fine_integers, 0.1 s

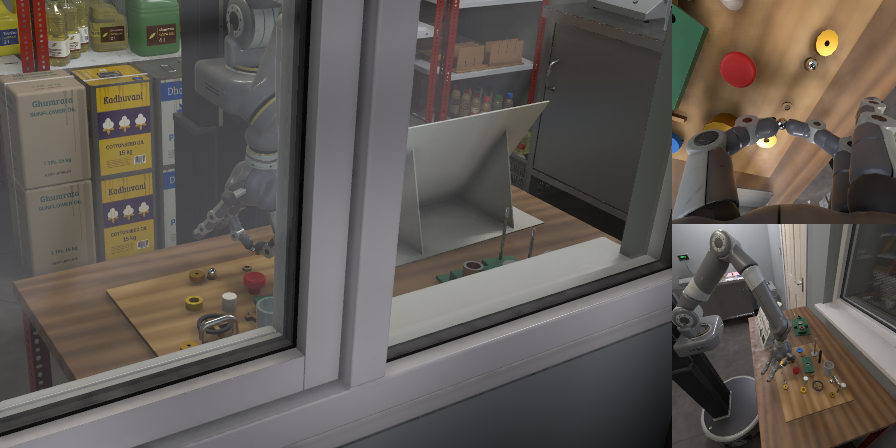R 475 -230 873, -9 -4 -100, -92 -39 10, 8, tips 0 -19 158, 30 106 171, 0 13 160, -30 106 171. Base. Camera 1800 -945 1641, -75 51 -43, 54 84 6
47511,-23005,87339,25506,-16902,-780,830,0,-1890,15759,3034,10644,17122,0,1270,15968,-3034,10638,17126,0,0,0

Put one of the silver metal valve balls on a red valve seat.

49700,-20755,89029,26134,-15878,-731,0,0,-1602,15605,3034,11178,16713,0,795,15701,-3034,11171,16718,1,0,1
